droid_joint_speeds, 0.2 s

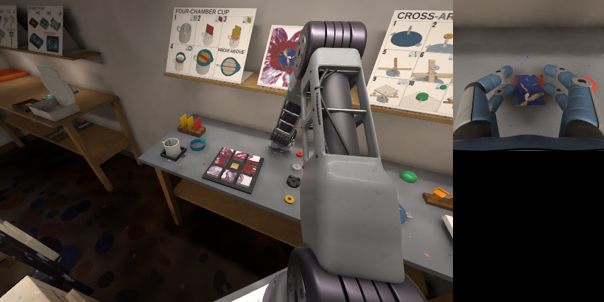R joints 28 53 104 27 -22 76, 877 -371 31, 51 -46 -73, -68 -73 -1, 50, tips 18 -33 147, 18 33 146, -18 35 147, -18 -34 147. Torso joints 445. Base. Head -20 40. Camera 276 161 625, 72 -26 -64, -35 -94 0

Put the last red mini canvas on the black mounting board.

[0.00, 0.00, 0.00, 0.00, 0.00, 0.00, 0.94, 0.000, 0.022, -0.008, 0.000, -0.032, -0.014, 0.000, -0.029, -0.015, 0.000, 0.031, -0.015, 0.000, 0.000, 0.000, 0.00, 0.00, 0.00]
